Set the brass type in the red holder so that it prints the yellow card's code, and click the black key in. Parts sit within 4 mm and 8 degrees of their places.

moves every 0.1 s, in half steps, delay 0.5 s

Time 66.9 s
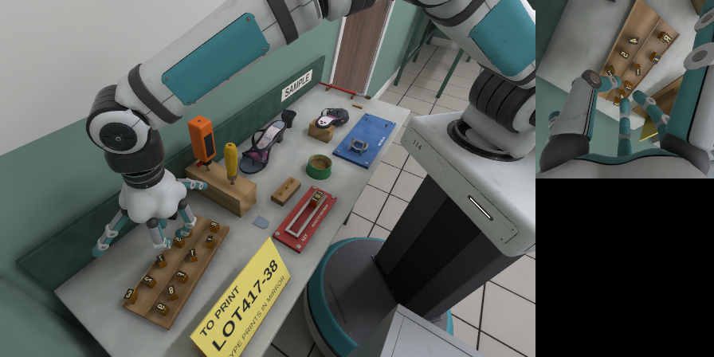C545 R456616329501600501575500434028t500478646i613464629m512518647r487518647l387463629e545508349

R506528524500484500500
R507520517500492500500
R506510511499496501500
hold
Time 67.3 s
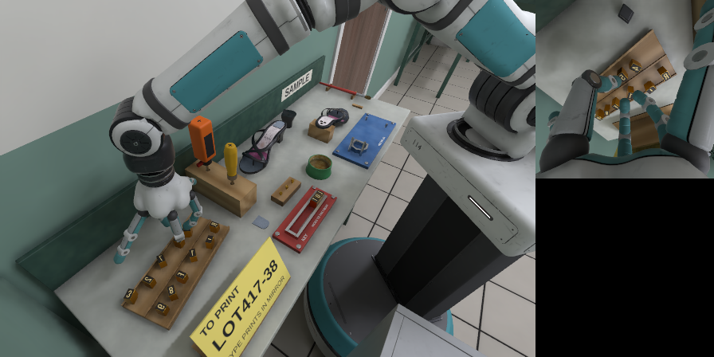C545 R456626338501600500591500460028t500478646i613464629m512518647r487518647l387463629e543511353

hold
R501498501
hold
hold
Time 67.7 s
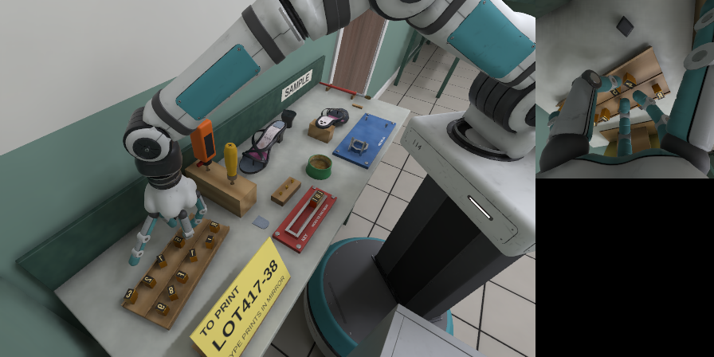C545 R457632342501600500595499470028t500478646i613464629m512518647r487518647l387463629e541513355

R503500503
R506502503
R507508504
R506514503
R504518501
R503516500
R501512501
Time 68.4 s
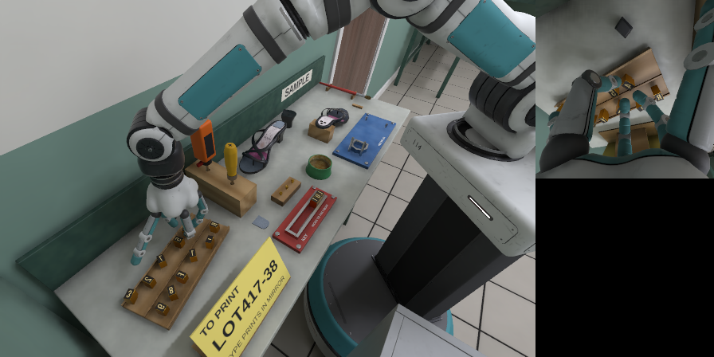C545 R457633342500600500595500470028t500478646i613464629m512518647r487518647l387463629e541513355

hold
hold
hold
Rt500503500m498497500r502497500
